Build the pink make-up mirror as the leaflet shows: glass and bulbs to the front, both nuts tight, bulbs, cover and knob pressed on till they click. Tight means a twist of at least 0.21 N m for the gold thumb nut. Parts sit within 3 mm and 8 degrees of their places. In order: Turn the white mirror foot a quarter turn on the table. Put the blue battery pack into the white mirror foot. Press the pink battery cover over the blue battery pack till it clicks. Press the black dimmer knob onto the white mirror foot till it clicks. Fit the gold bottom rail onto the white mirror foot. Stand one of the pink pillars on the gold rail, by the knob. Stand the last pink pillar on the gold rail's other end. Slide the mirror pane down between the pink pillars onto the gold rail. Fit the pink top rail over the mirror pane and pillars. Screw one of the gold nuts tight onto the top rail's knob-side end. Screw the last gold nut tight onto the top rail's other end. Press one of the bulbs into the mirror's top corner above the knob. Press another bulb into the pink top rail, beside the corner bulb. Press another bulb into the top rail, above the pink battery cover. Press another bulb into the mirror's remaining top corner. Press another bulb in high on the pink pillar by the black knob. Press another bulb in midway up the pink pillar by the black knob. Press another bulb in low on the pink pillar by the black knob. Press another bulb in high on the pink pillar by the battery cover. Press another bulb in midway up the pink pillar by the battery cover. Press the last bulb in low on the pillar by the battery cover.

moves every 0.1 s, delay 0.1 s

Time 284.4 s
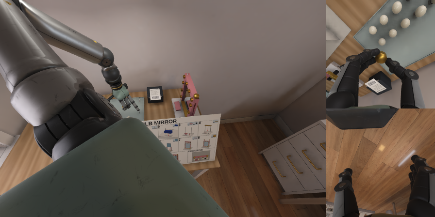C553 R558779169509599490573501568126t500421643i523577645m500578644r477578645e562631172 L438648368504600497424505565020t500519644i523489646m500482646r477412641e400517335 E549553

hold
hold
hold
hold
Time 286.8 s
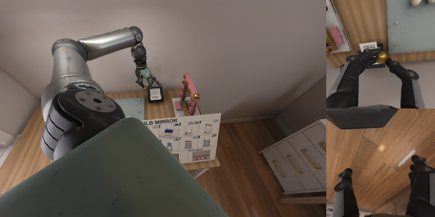C553 R559779170509599490573500568126t500421643i523577645m500578644r477578645e563632173 L468642405505600500401505513019t500520644i523489646m500482646r477412641e415558355 E549553

L513489508500492500500e514493509
L512490507500492500500e513493508
L512490507501492500500e512493507
L511491507501492500500e512494507
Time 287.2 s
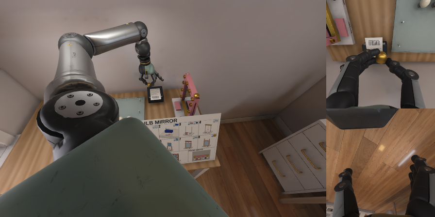C553 R559779170509599490573500568126t500421643i523577645m500578644r477578645e563631173 L474638409505600500400505501019t500520644i523489646m500482646r477412641e421555358 E549553

L515489507500490500500e516492508
L525481509500484500500e524486510
Re501500500 L534473511500478500500e533479512
L541469510500474500500t500489496e538474511
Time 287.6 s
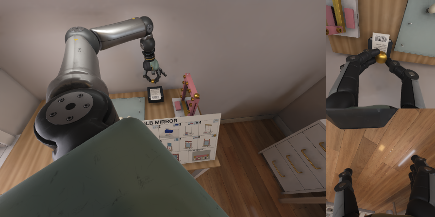C553 R560779170509599490573500568126t500421643i523577645m500578644r477578645e562632173 L481634413504600501402505483019t500520644i523489646m500482646r477412641e428551361 E549553

L548465506500470500500t500487495i500510496m500511496e543470509
L554464500500467500500t500485495i500511496m500512496e548471507
L557468494500466500500t500485494i500511495m500513495e551474504
L555476490500468500500e549477500
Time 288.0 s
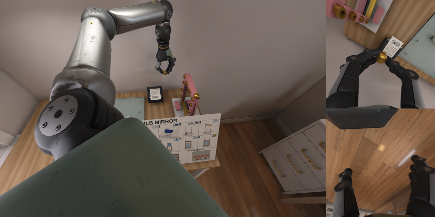C553 R559779170509599490573500568126t500421643i523577645m500578644r477578645e563631173 L501619416503600503418504442019t500519644i523489646m500482646r477412641e446539365 E549553

L554480488500471500500e549477496
L545486488500476500500e544480494
L532492490500483500500e532487494
L518496494500490499500e521494497
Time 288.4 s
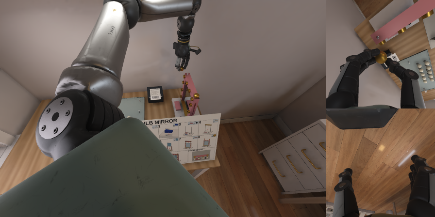C553 R559779170509599490573500568126t500421643i523577645m500578644r477578645e562631173 L523611411501600504450504413019t500519644i523490646m500483646r477412641e466529363 E549553

L506498497t500487495i500509496m500511496
Lt500490497i500507498m500509497
hold
hold
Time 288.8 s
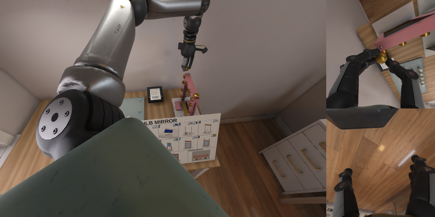C553 R559779170509599490573500568126t500421643i523577645m500578644r477578645e562631173 L528610410501600504458504409019t500519644i523489646m500482646r477412641e470527362 E549553

L506504498501500500500i500508497
L511509496
L508510496
L503508498
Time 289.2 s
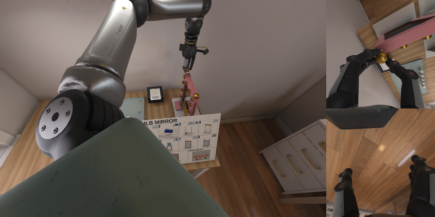C553 R559779170509599490573500568126t500421643i523577645m500578644r477578645e562631173 L531613409501600505458505409019t500520645i523489647m500483646r477412641e472528362 E549553

L500506499
L499504499
L499502499
hold
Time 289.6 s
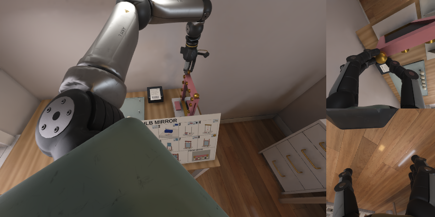C553 R559779170509599490573500568126t500421643i523577645m500578644r477578645e562631173 L532616409501600505458505409020t500520645i523489647m500483646r477412641e473530362 E549553

hold
hold
L499501499
L499504499499500500500
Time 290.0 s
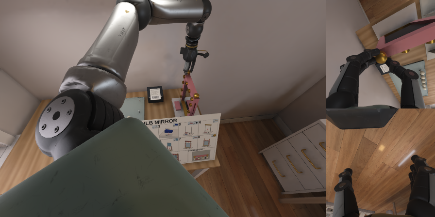C553 R559779170509599490573500568126t500421643i523577645m500578644r477578645e562631173 L532616409501600505458505409020t500520645i523489647m500483646r477412641e473530362 E549553

hold
hold
L500501500500513500500t500487495i500509496m500510496
L500501500500527500500t500486495i500510496
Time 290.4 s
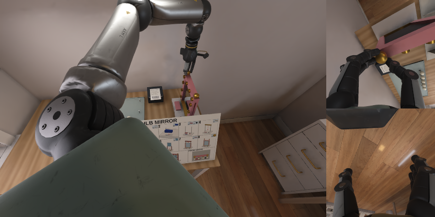C553 R559779170509599490573500568126t500421643i523577645m500578644r477578645e562632173 L532617409501600504458504409019t500520645i523489646m500483646r477412641e474531363 E549553

L501500501501541500500t500486494m500511496
L503500501501552500500e507492497
L503500500500557500500t500487495i500509496m500510497
L504500499500558501500
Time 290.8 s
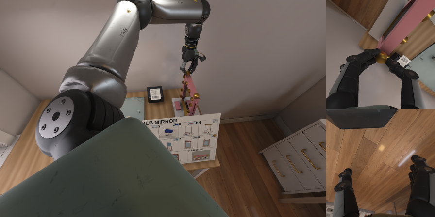C553 R559779170509599490573500568126t500421643i523577645m500578644r477578645e562632173 L533617410503600502416504446019t500520644i523490646m500483646r477412641e474529362 E549553

L504500499500557501500
L504500498500556500500
L503500497500555500500e510500497
L503500496501555500500e510505499
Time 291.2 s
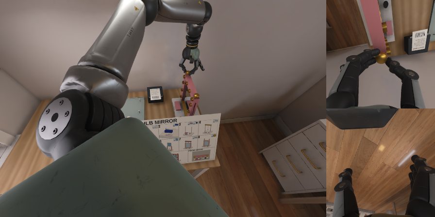C553 R559779170509599490573500568126t500421643i523577645m500578644r477578645e562632173 L534617410503600498404503529019t500520644i523490646m500483646r477412641e479526360 E549553

L502501495500554500500e510505499
L502500495500555500500i500508497e511503498
L501500494500554500500e510502498
L500501494500555500500e509502498
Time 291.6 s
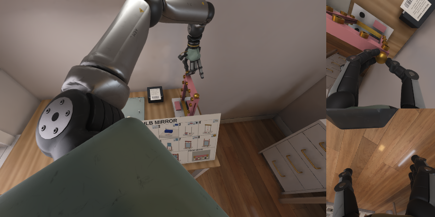C553 R559779170509599490573500568126t500421643i523577645m500578644r477578645e562632173 L535617409501600496456504590019t500520644i523490646m500483646r477412641e482527359 E549553

L500501494501555501500e508502498
L499500494501557501500e505502499
L498500494500558500500e503502500
L497501495499558500500e501499499
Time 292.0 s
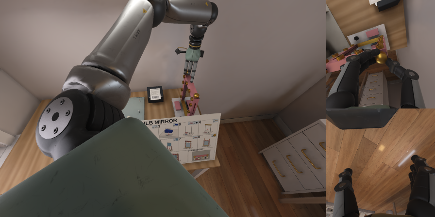C553 R559779170509599490573500568126t500421643i523577645m500578644r477578645e562632173 L535617407497600497547504588019t500520644i523490646m500483646r477412641e484527359 E549553

L496500496500558500500e499498500
L496500496500558500500e497499501
L495501497500558500500e495501502
L495501498500558500500e495499501
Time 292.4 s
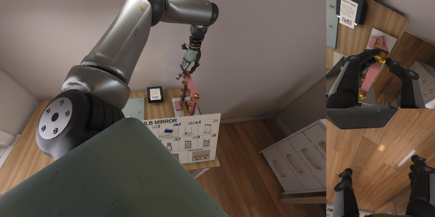C553 R559779170509599490573500568126t500421643i523577645m500578644r477578645e562632173 L534617406495600498595505530019t500520644i523489646m500483646r477412641e483526359 E549553

L496500499501558500500e494499502
L496500500501558500500e493501503
L496500500500550501500e495500501
L497500500500539501500
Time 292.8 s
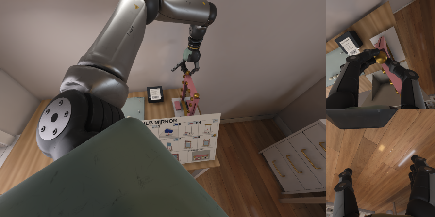C553 R559779170509599490573500568126t500421643i523577645m500578644r477578645e562631173 L532617407496600503584505447019t500520644i523489646m500483646r477412641e479525360 E549553

L498500500500524500500
L499500499
L499500499500502500500
hold
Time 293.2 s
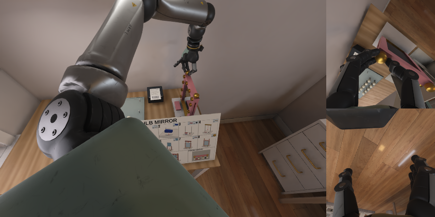C553 R559779170509599490573500568126t500421643i523577645m500578644r477578645e563631173 L532617407497600504558505419019t500519644i523489646m500483646r477412641e477524360 E549553

Lt500488496
L499500499499499499500t500494498i500504498m500505498r500499500
L499499499497499498500t500501500i500500501m500500501
L500498499497498498500i500499500m500499500
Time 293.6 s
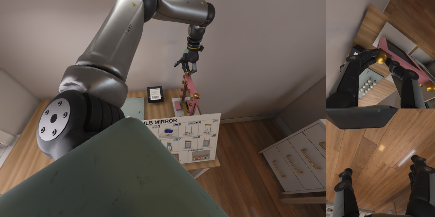C553 R559779170509599490573500568126t500421643i523577645m500578644r477578645e563631173 L532617407497600503557504418020t500520644i523489646m500482646r477412641e477524360 E549553

L500499499498497499500t500501500r500500501
L500499498499490499500i500499500m500499500r500502501
L500499498500481499500t500501500i500498500m500499500r500501500
L500499498500468500500t500505500i500494500m500496500r500498499
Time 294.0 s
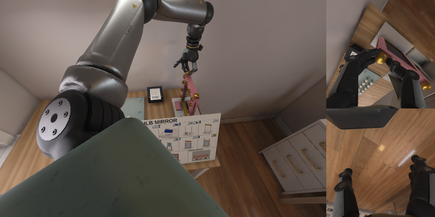C553 R559779170509599490573500568126t500421643i523577645m500578644r477578645e563631173 L532617407499600500563500423024t500521645i523488647m500480646r477412641e477524360 E549553

L501499497500453500500t500507500i500489500m500495500r500494496
L502499497500444500500t500505500i500488500m500496500r500488492
L502499497500441500500t500501500i500494500m500499500r500485489
L502499498500442500500t500499500m500501500
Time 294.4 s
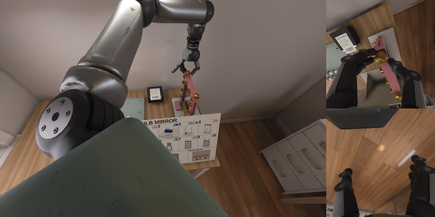C553 R559779170509599490573500568126t500421643i523577645m500578644r477578645e563631173 L533617406499600500597501477033t500527645i523478647m500476646r477412641e477528361 E549553

L503499499500441500500t500498500e506506500
L503499500500441500500r500496496e508503499
L503499501500441500500r500497497e508501498
L502499501500441500500r500497497e507501498
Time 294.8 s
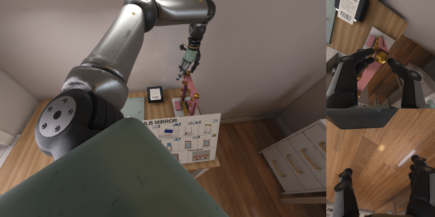C553 R559779170509599490573500568126t500421643i523577645m500578644r477578645e562632173 L534617407499600500580501560031t500526645i523476647m500476646r477400631e478531362 E549553

L501498502500441500500e506501498
L500499502500442500500e506500498
L500499502500442500500
L499499502501442500500r500496496e505502499
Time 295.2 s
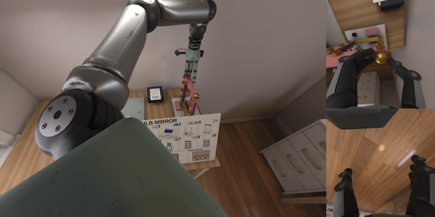C553 R559779170509599490573500568126t500421643i523577645m500578644r477578645e562631173 L535617408499600499503501600031t500525645i523476647m500477646r477400632e480531361 E549553

L498500502500442500500
L498499502500441499500e503502500
L497499501500441499500
L496498500500442500500e500501500
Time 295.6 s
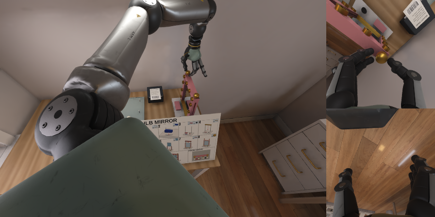C553 R559779170509599490573500568126t500421643i523577645m500578644r477578645e562631173 L535617409499600500425500566031t500525645i523476647m500477646r477400632e481532361 E549553

L495499500500442500500e501501500
L496498499500443500500e499500500
L496499498500444500500e498501500
L496499498500443500500e498500500
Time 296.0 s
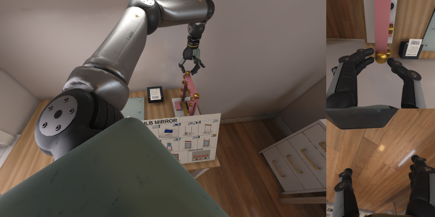C553 R559779170509599490573500568126t500421643i523577645m500578644r477578645e562632173 L533617410499600500401499485031t500525645i523476647m500477646r477400632e480533361 E549553

L496499497500444500500e497503501
L497499497500444499500e497501501
L497500496500445500500
L498498496500449500500e499503501
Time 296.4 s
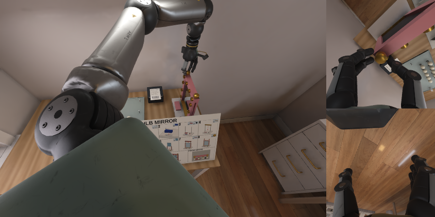C553 R559779170509599490573500568126t500421643i523577645m500578644r477578645e563631173 L532617409499600500447499415031t500525645i523476647m500477646r477400632e478532362 E549553

L499499496500459500500e500499500
L499499497501471500500e501499500
L499499498501486500500
hold
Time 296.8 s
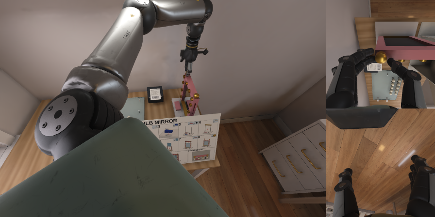C553 R559779170509599490573500568126t500421643i523577645m500578644r477578645e562632173 L532617408499600500506500400031t500525645i523476647m500477646r477400632e477533362 E549553

hold
L500499499500502500500i500501500r500497497
L501499499t500496500i500505500m500504500
L500499499500502500500
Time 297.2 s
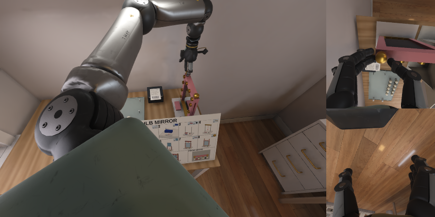C553 R559779170509599490573500568126t500421643i523577645m500578644r477578645e562632173 L532617408499600500509500400031t500525645i523476647m500477646r477400632e476533362 E549553

L499499499500503500500t500496500i500505500m500505500r500497497
L499499499500504500500t500496500i500505500m500505500
L499499499500504500500t500501500i500505500m500505500
L500499499500505500500t500501500i500505500m500499500
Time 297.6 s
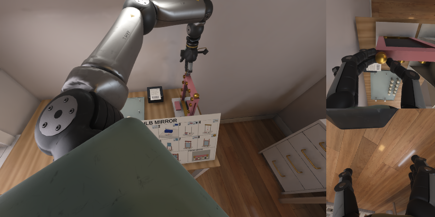C553 R559779170509599490573500568126t500421643i523577645m500578644r477578645e562632173 L532617408499600500504500400023t500522645i523482647m500481647r477401632e477533362 E549553

L500499499500507500500i500505500m500499500
L500499499500510500500i500505500
L500499499500516500500i500505500
L500499500500532500500i500505500e504493497
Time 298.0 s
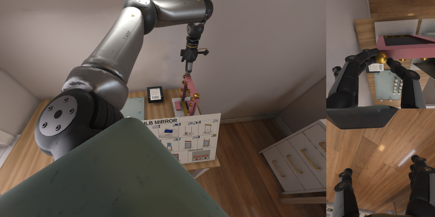C553 R559779170509599490573500568126t500421643i523577645m500578644r477578645e562632173 L532617409499600500493500400025t500523645i523488647m500481647r477401632e477533362 E549553

L501499501500549500500t500498499i500502499m500502499
L502498501500557500500t500494498i500503498m500505498r500498498
L502499501500559500500t500491497i500505497m500507498r500502501
L503499501500558500500t500489497i500506497m500508498r500505504
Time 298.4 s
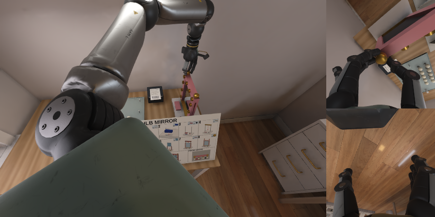C553 R559779170509599490573500568126t500421643i523577645m500578644r477578645e563631173 L533617409499600500434499425023t500523645i523491646m500481646r477401633e479529361 E549553

L503498500500558500500r500505504e510490495
L503498499500558500500r500504502
L503498499500556500500i500504499m500508498r500502502e507497497
L503499498500557500500r500502501e505503499
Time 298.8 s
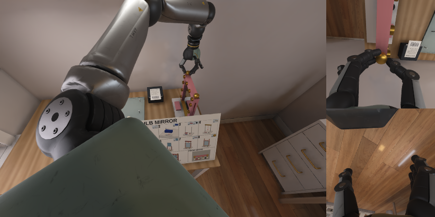C553 R559779170509599490573500568126t500421643i523577645m500578644r477578645e562632173 L534617410499600500400499502021t500522645i523492645m500483646r477409639e482526359 E549553

L504499497500558500500m500508497r500506503e504502499
L503499497500558500500e503503500
L503499496500558500500r500506503e502502500
L502499496500559500500t500490496r500506503e501502500
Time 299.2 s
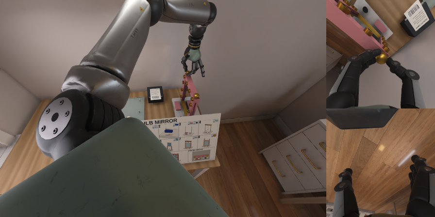C553 R559779170509599490573500568126t500421643i523577645m500578644r477578645e563631173 L535617409499600500437500577021t500521645i523492646m500483646r477415642e482526359 E549553

L502499495500559500500
L501499495500559500500r500505502e500499500
L500498495500559500500e498501501
L500498495500558500500e497500500
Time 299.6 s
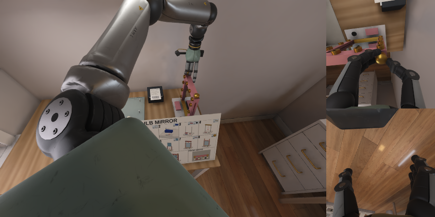C553 R559779170509599490573500568126t500421643i523577645m500578644r477578645e562632173 L535617408499600500521501598021t500521644i523492646m500482646r477421644e482525359 E549553

L499498495500559500500e498499500
L498498495500558500500e497500501
L498498496500556500500e498501501
L498498497500556500500e499499500
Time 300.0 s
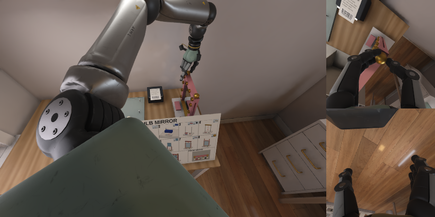C553 R559779170509599490573500568126t500421643i523577645m500578644r477578645e562632173 L534617407498600500593502538021t500521644i523492646m500482646r477423645e479525359 E549553

L498498497500556500500e499499500
L497498498500556500500m500510497
L497498499499556500500e501499499
L498498499499549500500e501505501
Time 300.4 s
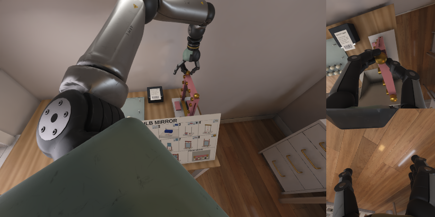C553 R559779170509599490573500568126t500421643i523577645m500578644r477578645e562632173 L533617407499600500594501465021t500521644i523492646m500482646r477423645e478524359 E549553

L498499499500539500500
L498499499500525500500
L499498498500510500500
hold
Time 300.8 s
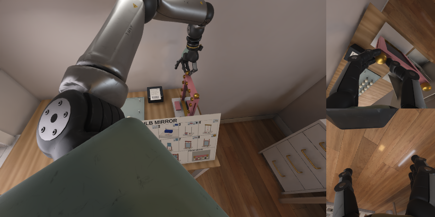C553 R559779170509599490573500568126t500421643i523577645m500578644r477578645e562631173 L532617407499600500559501419021t500520644i523492646m500482646r477423645e478524359 E549553

hold
Lt500493498i500503499m500508498
L499498498500498500500t500498500i500501500m500502500
L499498498500497500500t500501500i500499500m500499500
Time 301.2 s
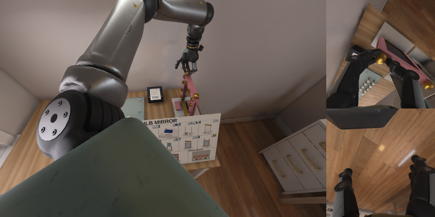C553 R559779170509599490573500568126t500421643i523577645m500578644r477578645e562631173 L532617407499600500558501419022t500521644i523491646m500481647r477423645e478524359 E549553

L499499498500495500500
L499499498500487500500t500501500i500499500m500499500
L500499497500477500500i500499500
L500499497500461500500t500503500i500496500m500497500
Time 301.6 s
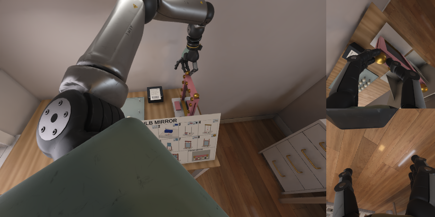C553 R559779170509599490573500568126t500421643i523577645m500578644r477578645e562631173 L532617407499600500569501428025t500522644i523491646m500479647r477423645e478524360 E549553

L501499496500448499500t500505500i500491500m500496499r500490495
L501499496500443500500t500504500i500486500r500483491
L502499497500441500500i500484500m500499500r500484490
L503499499500442500500t500500501i500491500r500486490
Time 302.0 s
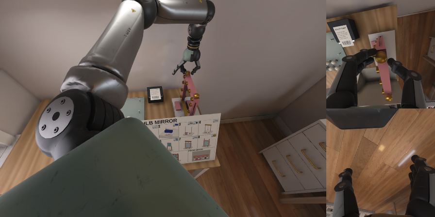C553 R559779170509599490573500568126t500421643i523577645m500578644r477578645e562631173 L533617406499600500600501496032t500526645i523480646m500476646r477411639e478528361 E549553

L503500500500441500500t500499500i500498500r500490492e506504499
L503500500500442500500t500499500i500502500r500494495e507500498
L502498501501442500500r500496497
L501499501500441500500e507503499
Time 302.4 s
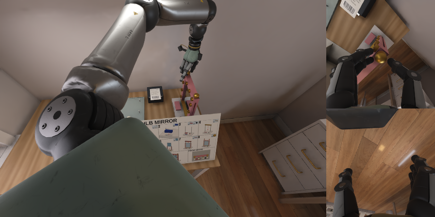C553 R559779170509599490573500568126t500421643i523577645m500578644r477578645e562631173 L535617407499600500566501575032t500526645i523475646m500476647r477400631e479531361 E549553

L501499502500442500500e508501498
L501498502501442500500e507500498
L500499502500442500500e505501498
L498499502500442499500
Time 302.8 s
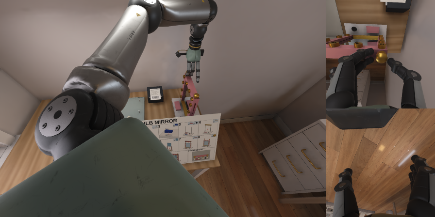C553 R559779170509599490573500568126t500421643i523577645m500578644r477578645e562631173 L535617408499600500484500599032t500526645i523476646m500476647r477397629e481531361 E549553

L497499502500441500500e504502499
L496499502500441500500
L497498501501442500500e502501500
L496500500500441500500
